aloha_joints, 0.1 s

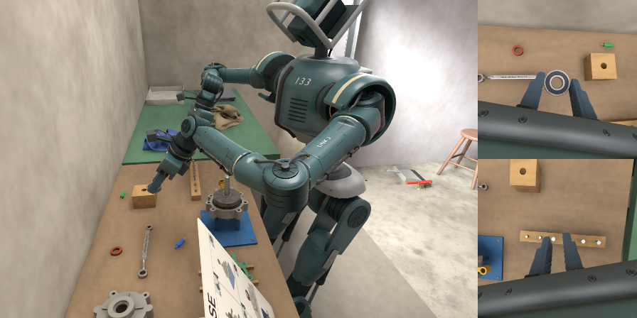R joints 75 64 -75 140 -116 87 70, 381 -213 175, 40 3 -91, 7 -100 0, 18. L joints 73 26 -79 102 -132 73 52, 540 12 152, 53 -25 -81, -41 -91 1, 39. Torso joints 417. Base. Camera 606 782 598, -34 -83 -44, -93 37 2
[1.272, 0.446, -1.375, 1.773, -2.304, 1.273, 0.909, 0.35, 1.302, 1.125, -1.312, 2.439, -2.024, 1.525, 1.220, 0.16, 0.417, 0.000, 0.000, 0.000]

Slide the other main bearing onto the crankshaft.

[1.277, 0.543, -1.351, 2.004, -2.292, 1.382, 1.001, 0.26, 1.303, 1.124, -1.312, 2.439, -2.025, 1.526, 1.221, 0.16, 0.417, 0.000, 0.000, 0.000]
